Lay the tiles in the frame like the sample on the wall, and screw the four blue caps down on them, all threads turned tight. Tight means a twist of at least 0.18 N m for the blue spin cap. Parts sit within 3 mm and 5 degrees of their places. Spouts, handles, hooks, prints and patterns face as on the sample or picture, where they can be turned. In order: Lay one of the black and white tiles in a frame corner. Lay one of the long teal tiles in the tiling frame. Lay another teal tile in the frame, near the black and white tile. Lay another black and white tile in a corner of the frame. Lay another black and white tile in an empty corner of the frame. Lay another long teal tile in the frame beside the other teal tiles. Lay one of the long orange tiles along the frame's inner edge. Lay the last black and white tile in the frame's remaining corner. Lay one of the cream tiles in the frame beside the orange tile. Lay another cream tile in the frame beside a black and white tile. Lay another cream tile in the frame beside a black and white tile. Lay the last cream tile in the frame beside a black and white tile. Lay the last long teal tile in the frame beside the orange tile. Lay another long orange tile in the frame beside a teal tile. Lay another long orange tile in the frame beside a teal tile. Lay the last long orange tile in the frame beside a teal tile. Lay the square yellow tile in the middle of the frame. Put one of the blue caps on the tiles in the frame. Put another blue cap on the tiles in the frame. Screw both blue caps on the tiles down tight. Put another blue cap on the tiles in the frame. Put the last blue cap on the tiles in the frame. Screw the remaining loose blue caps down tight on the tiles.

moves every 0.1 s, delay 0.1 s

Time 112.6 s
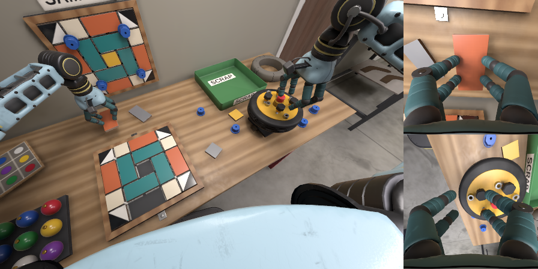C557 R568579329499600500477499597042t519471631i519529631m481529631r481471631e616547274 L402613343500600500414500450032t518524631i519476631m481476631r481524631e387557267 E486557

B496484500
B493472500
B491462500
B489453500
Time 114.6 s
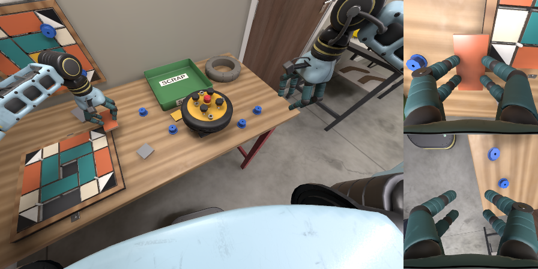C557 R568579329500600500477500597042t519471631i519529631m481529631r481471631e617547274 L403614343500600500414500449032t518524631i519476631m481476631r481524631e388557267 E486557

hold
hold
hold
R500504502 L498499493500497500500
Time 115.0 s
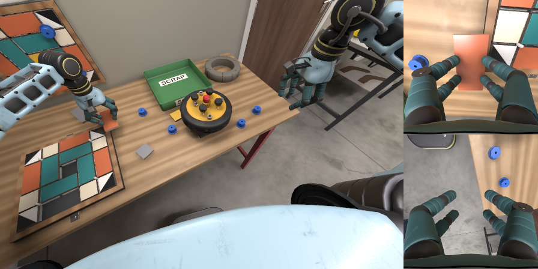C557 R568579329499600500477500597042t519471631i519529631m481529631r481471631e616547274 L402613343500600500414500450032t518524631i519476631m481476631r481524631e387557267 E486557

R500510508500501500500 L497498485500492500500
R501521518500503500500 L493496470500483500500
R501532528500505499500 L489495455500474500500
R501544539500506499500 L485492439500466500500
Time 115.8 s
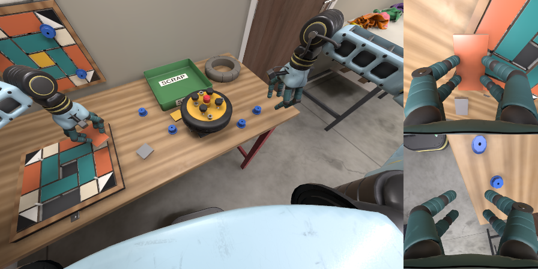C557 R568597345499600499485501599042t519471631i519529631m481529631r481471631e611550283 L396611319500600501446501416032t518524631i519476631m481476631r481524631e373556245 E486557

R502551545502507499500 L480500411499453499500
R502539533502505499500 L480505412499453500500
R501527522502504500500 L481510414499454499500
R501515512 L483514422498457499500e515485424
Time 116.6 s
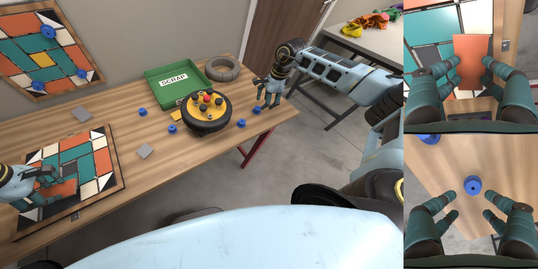C556 R569617364500600500494500600042t519471631i519529631m481529631r481471631e602556295 L383615271500600501536501407032t518524631i519476631m481476631r481524631e374547196 E486557

R500500500 L499503490499494500500
hold
hold
hold
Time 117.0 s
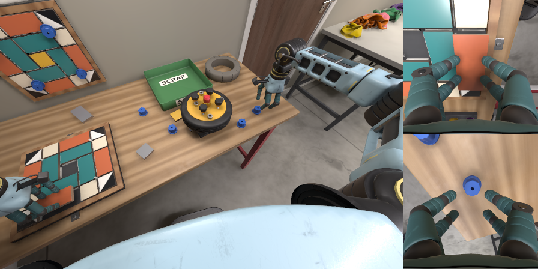C556 R569617364500600500494500600042t519471631i519529631m481529631r481471631e602556295 L383617266500600500546500411032t518524631i519476631m481476631r481524631e376546191 E486557

hold
L500499499
R501499499
L500499499
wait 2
L501503499
R501500499 L501508499
L501513499
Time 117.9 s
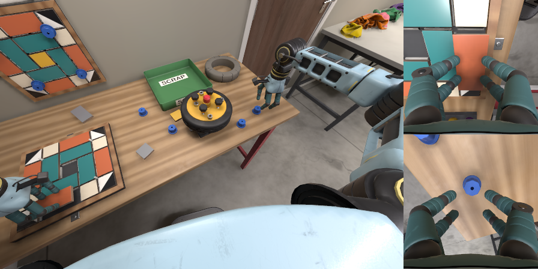C556 R569617364500600500494500600042t519471631i519529631m481529631r481471631e602556295 L382617266500600500546500411032t518524631i519476631m481476631r481524631e376546191 E486557

L501516499
L501516499
L501513499
L501509499
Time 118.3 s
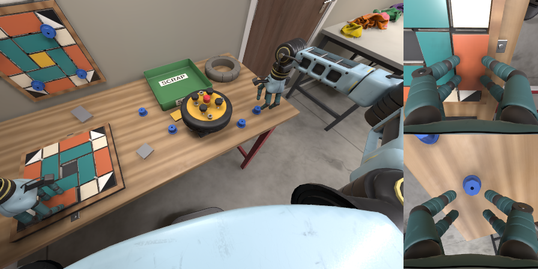C556 R570617364500600500494500600042t519471631i519529631m481529631r481471631e602556295 L383622266500600500546500411032t518524631i519476631m481476631r481524631e375546193 E486557

L501506499501500500500
hold
hold
L500500499
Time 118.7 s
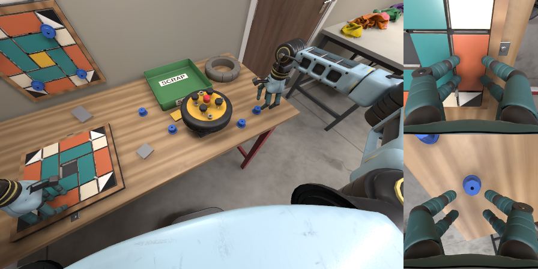C556 R570617364500600500494500600042t519471631i519529631m481529631r481471631e602556295 L383625266500600500546500411032t518524631i519476631m481476631r481524631e375546193 E486557

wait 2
Lt500487496i500518494m500519494r500481494
L500499499t500494498i500509497m500510497r500491497
Lt500502500i500499500m500499500r500501500
L500497499t500505500i500495500m500495500r500505500
L500493499t500506500i500494500m500494500r500506500
L501488500
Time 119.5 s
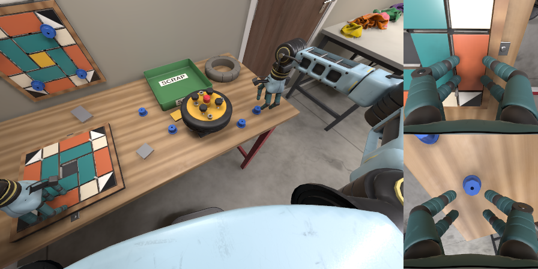C556 R570617364500600500494500600042t519471631i519529631m481529631r481471631e602556295 L383624266500600500546500411036t518526631i519474631m481474631r481526631e375546193 E486557

L505477504t500502500i500498500m500497500r500503500
L511468512m500499500r500501500
L523467527500499500500
L535473541500498500500
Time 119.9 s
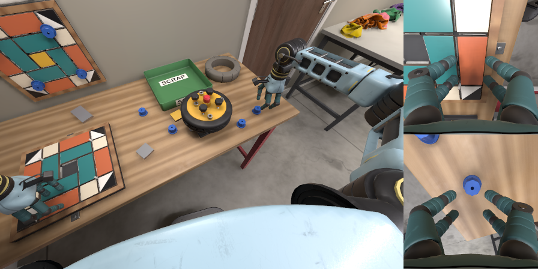C556 R570617364500600500494500600042t519471631i519529631m481529631r481471631e602556295 L384617268500600500546501411043t518530631i519471631m481471631r481529631e375546193 E486557

L544480553500498499500
L549485558500497499500
L551488560501497498500
L552490560e497513582
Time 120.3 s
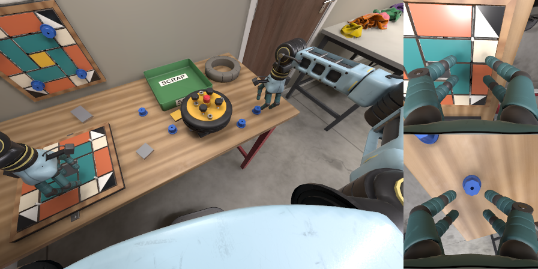C557 R570617364500600500494500600042t519471631i519529631m481529631r481471631e602556295 L398611284500600500548500412043t518530631i519471631m481471631r481529631e370550210 E486557

L552492560502497497500
L552493561503497496500
L551494561504497495500
L551493561505497494500
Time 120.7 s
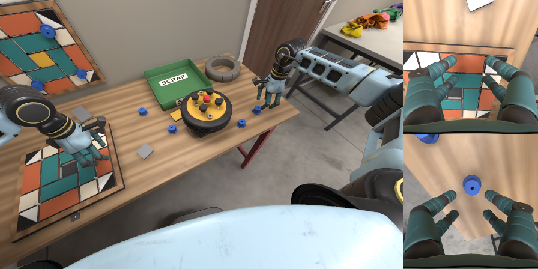C557 R570617364500600500494500600042t519471631i519529631m481529631r481471631e602556294 L414608303503600501551499414043t518530631i519471631m481471631r481529631e370554235 E486557

R500499499 L551492560506497492500
L551492560507497491500
L550491560509497489500
L550491561510498488500e531503545
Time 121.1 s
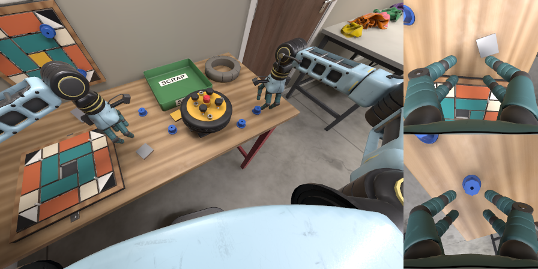C557 R570617364500600500494500600042t519471631i519529631m481529631r481471631e602556294 L431606322511599506554499416043t518530631i519471631m481471631r481529631e378557255 E486557

L549491560511497486500
L549493560513497484500
L546501557515497481500
L541511552517497479500
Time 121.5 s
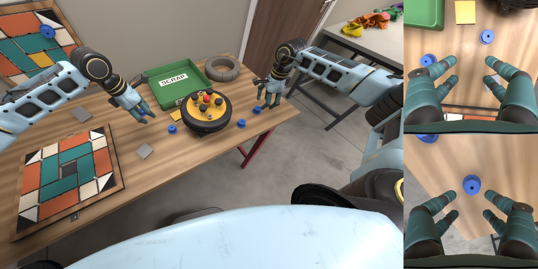C557 R569617364500600500494500600042t519471631i519529631m481529631r481471631e602555294 L447604341526595516556499417043t518530631i519471631m481471631r481529631e388558268 E486557

L528527537517497479500
L514539521517497480500
L503539507514498483500
L498532501511498487500e491523482
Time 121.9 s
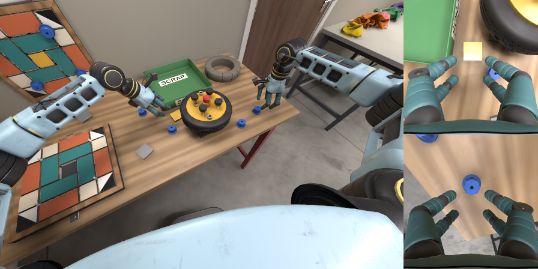C557 R569617363500600500494500600042t519471631i519529631m481529631r481471631e602555294 L458611352545584531558499419043t518530631i519471631m481471631r481529631e393566270 E486557

L497519499e494513488
L497510499504499496500
hold
hold
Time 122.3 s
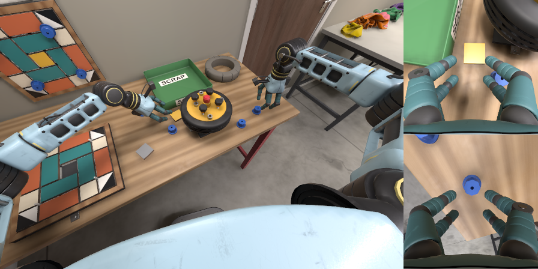C557 R570617364500600500494500600042t519471631i519529631m481529631r481471631e602555294 L458617353552577538559500419043t518530631i519471631m481471631r481529631e390572266 E486557

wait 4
L499499498
hold
hold
hold
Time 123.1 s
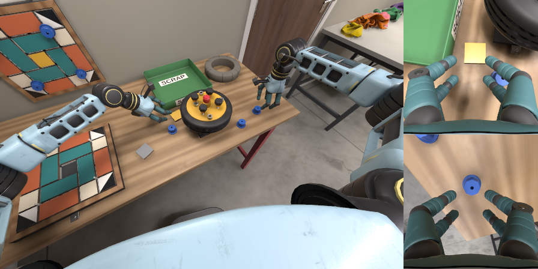C557 R570617364500600500494500600042t519471631i519529631m481529631r481471631e602555294 L457618353552576538559500419043t518530631i519471631m481471631r481529631e390572265 E486557

L506505501500501500500
L512510504
L519514507
L522514509
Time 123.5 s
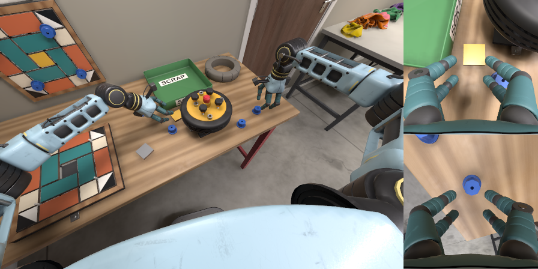C557 R570617364500600500494500600042t519471631i519529631m481529631r481471631e602555294 L459619354552576538558500419043t518530631i519471631m481471631r481529631e391573266 E486557

L521512508
L518509506
L513508504
L509508503t500496500i500504500m500505500r500495500
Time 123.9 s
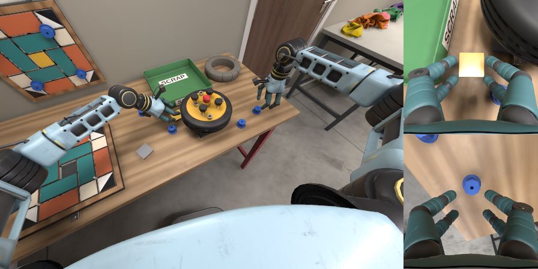C557 R569617364500600500494500600042t519471631i519529631m481529631r481471631e602555294 L466623356552577537558500419043t518530631i519471631m481471631r481529631e396575270 E486557

L505507501
Lt500495500i500504500
L500502499t500499500i500501500m500501500r500499500
Lt500493498i500512497m500512497r500488497
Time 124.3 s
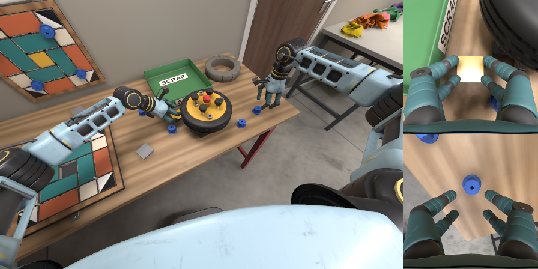C557 R570617364500600500494500600042t519471631i519529631m481529631r481471631e602555294 L468625357552577538558500419035t518525631i519474631m481474631r481525631e398576271 E486557

Lt500485495i500524492m500525491r500476492
Lt500479492i500532486m500533485r500468486
Lt500486495i500521491m500530488r500472489
Lt500511505i500484506m500502501r500500501
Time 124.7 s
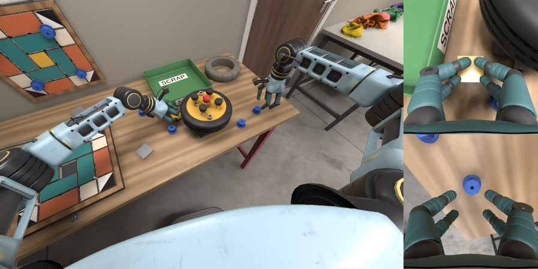C557 R570617364500600500494500600042t519471631i519529631m481529631r481471631e602556294 L468625357552576538558500419000t518510626i519497623m481475631r481523630e398576271 E486557

Lt500514506
hold
Lm500503500
L497501498
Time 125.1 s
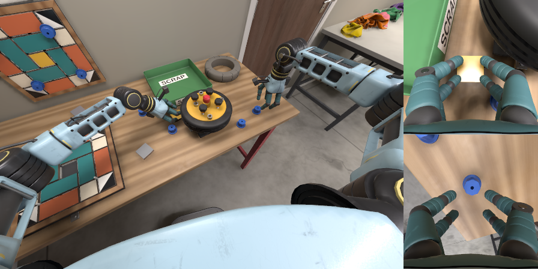C557 R570617364500600500494500600042t519471631i519529631m481529631r481471631e602556294 L468625357552577538558500419027t518522631i519479631m481476632r481524631e399576271 E486557

L493501496r500499500
L486501493m500503499
L479501490m500503499
L474501488r500498500
